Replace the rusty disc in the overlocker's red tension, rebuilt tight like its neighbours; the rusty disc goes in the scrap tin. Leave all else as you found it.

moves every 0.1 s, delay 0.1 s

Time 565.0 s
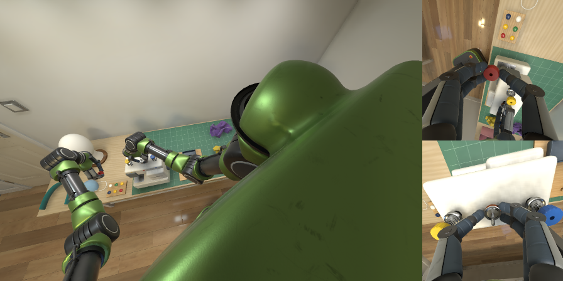C558 R389703340502600501599498512025t500477646i512519647m488519647e483644302 L348684313506598481470520593018t500518645i512483646m488484645e409629244

R501479499t500520493i500489496m500490496
R501470499t500524489i500483493m500484493
R504465500t500522490i500484494m500484494
R513459502i500483494m500483494
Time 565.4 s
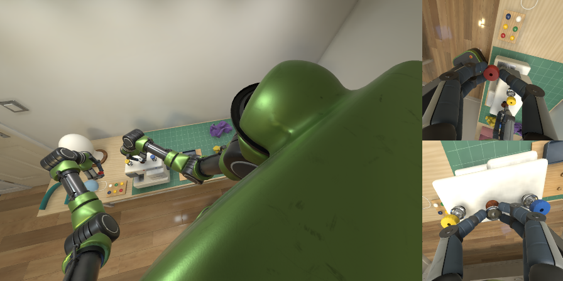C558 R390693340502600501599498513020t500482644i512518646m488519646e484644302 L348685313506598481470520593018t500518645i512483646m488484645e410629244

R526456505
R546467509
R564483513i500482493m500482493
R576497516
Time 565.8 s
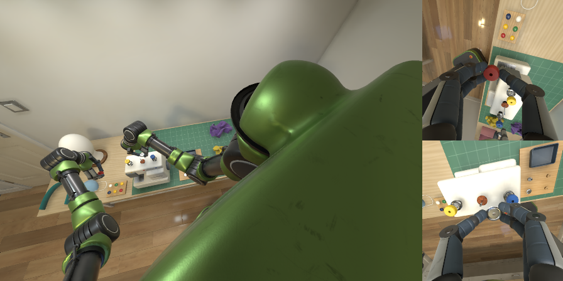C558 R405683343501600501599498512020t500482644i512518646m488519646e492648301 L348684313506598481470520593018t500518645i512483646m488484645e410629244

R579504517
R578513516
R575523515
R569536514
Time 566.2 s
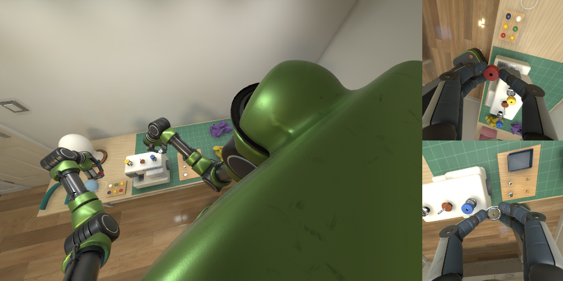C558 R431689349501600501599499513020t500482644i512518646m488519646e508653295 L348684313506598481470520593018t500518645i512483646m488484645e409629244

R563547512
R554557511500500499500
R548563509
R543567508
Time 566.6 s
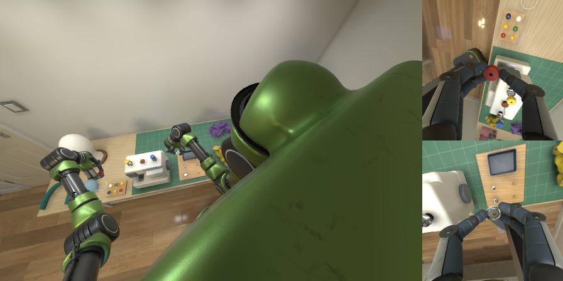C558 R448705353502600500599498513020t500482644i512518646m488519646e519655288 L347684313506598481470520593018t500518645i512483646m488484645e409629244

R541568508500501499500
R541569508
R540570507
R536571506501500499500
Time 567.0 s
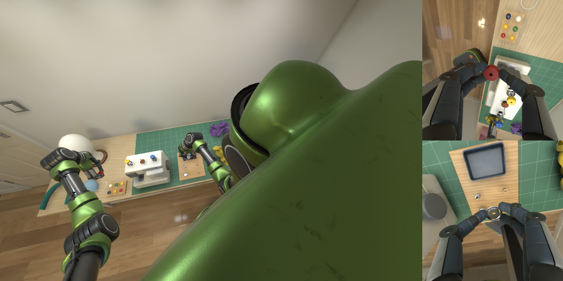C558 R463733356503600499599497512020t500482644i512518646m488519646e521655285 L347684313506598481470520593018t500518645i512483646m488484645e409629244

R530569505
R521558503t500519492
R512544501
R506526500
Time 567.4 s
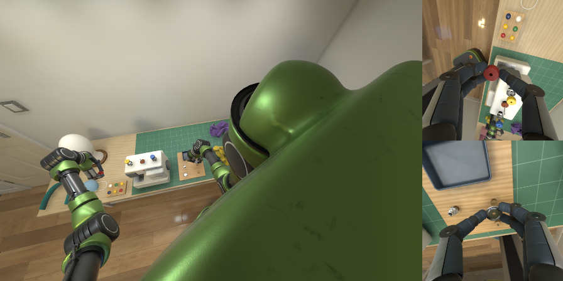C558 R470751357503600500599497512020t500482644i512518646m488519646e519655290 L347684313506598481470520593018t500518645i512483646m488484645e409629244

R502512499
hold
hold
R500500499
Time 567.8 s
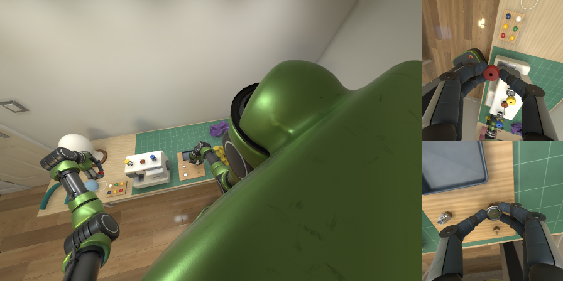C558 R470754357503600500599497512020t500482644i512518646m488519646e519655291 L347684313506598481470520593018t500518645i512483646m488484645e409629244

hold
hold
hold
R500502497
R500504495
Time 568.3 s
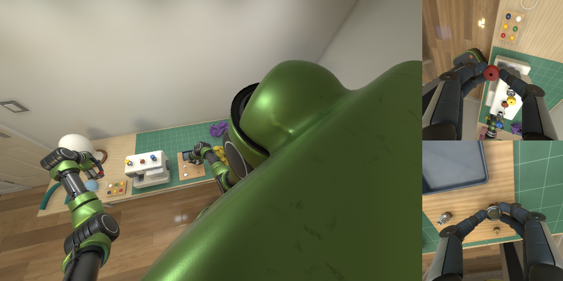C558 R470754357503600500599497512020t500482644i512518646m488519646e519655291 L347684313506598481470520593018t500518645i512483646m488484645e409629244

R500506495
R500506497
R500505499
R500504499
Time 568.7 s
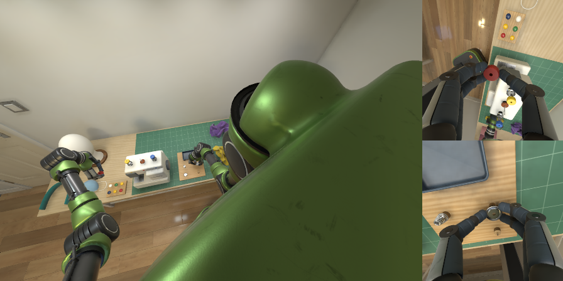C558 R470757356503600500599496512020t500482644i512518646m488519646e518654292 L347684313506598481470520593018t500518645i512483646m488484645e409629244

R500503499
hold
hold
hold
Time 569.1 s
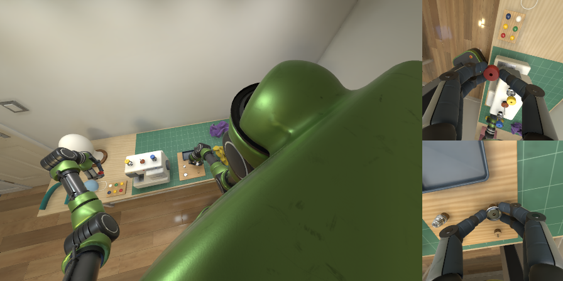C558 R470757356503600500599497512020t500482644i512518646m488519646e518654293 L347684313506598481470520593018t500518645i512483646m488484645e409629244

R501498499
R501494499
R501492499
R500491500t500519493m500481492
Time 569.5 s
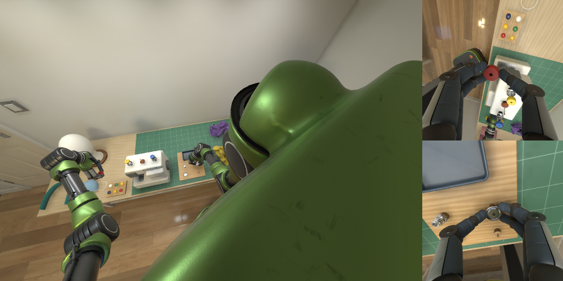C558 R470756356503600500599497512020t500482644i512518646m488519646e519655291 L347685313506598481470520593018t500518645i512483646m488484645e409629244

hold
hold
hold
hold
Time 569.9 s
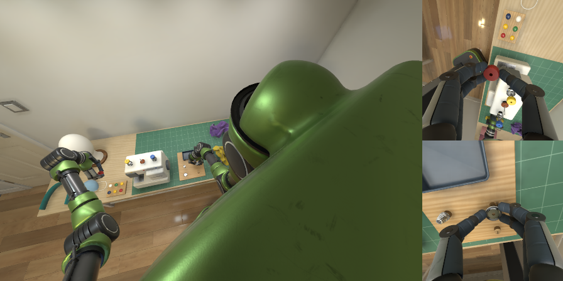C558 R470755356503600500599497512020t500481645i512517646m488518646e519655291 L347684313506598481470520593018t500518645i512483646m488484645e409629244

hold
R501501498
R502503498
R502504498 Lt500485494m500508498
R501505499
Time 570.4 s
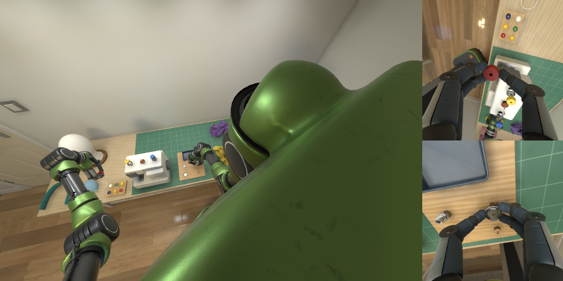C558 R471756356503600500599497512020t500481645i512517646m488518645e519655291 L347684313506598481470520593018t500518645i512483646m488484645e409629244

R500504499
R500504499 Li500511496m500510496
R500503499
R500502499
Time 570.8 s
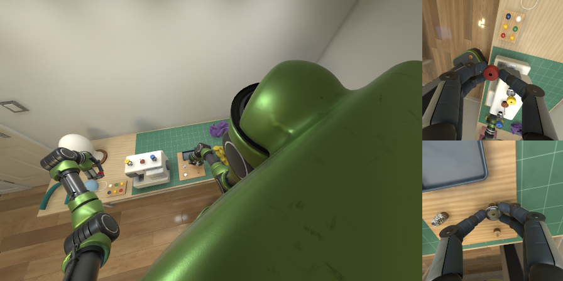C558 R470757356503600500599497512020t500481645i512517646m488518645e518654292 L347684313506598481470520593018t500518645i512482646m488483646e409629244

hold
hold
hold
R501498499
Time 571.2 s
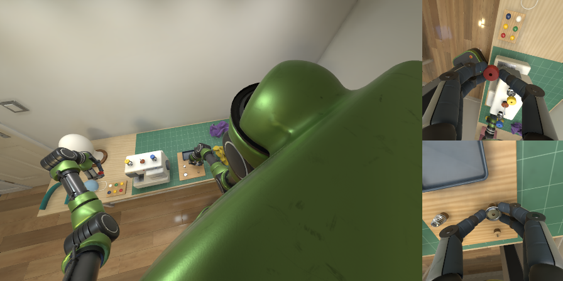C558 R470757356503600500599497512020t500481645i512517646m488518645e518654292 L347684313506598481470520593018t500518645i512482646m488483646e409629244

R501494499
R501492499
R500491499
hold
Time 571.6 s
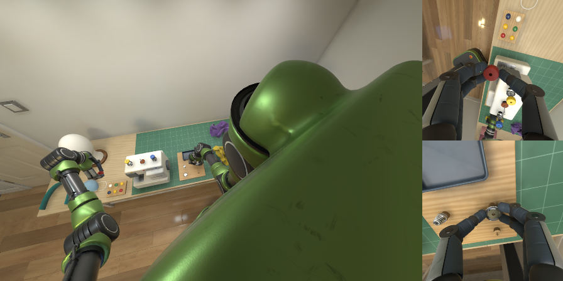C558 R471755356503600500599497512020t500481645i512517646m488518645e519655291 L347684313506598481470520593018t500518645i512482646m488483646e409629244

hold
hold
R501500500
hold
hold
